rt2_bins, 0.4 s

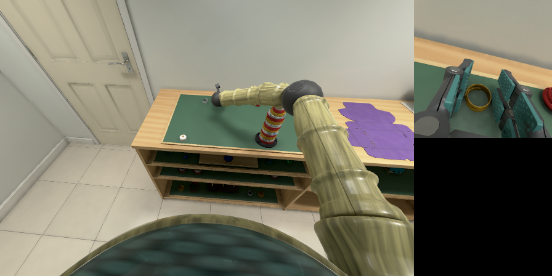R 1118 -10 45, 88 -7 -46, -8 -100 -1, 40. Base. Camera 129 6 687, 67 6 -74, 8 -100 0

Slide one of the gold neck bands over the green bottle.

0 128 128 138 128 128 128 168 128 128 128
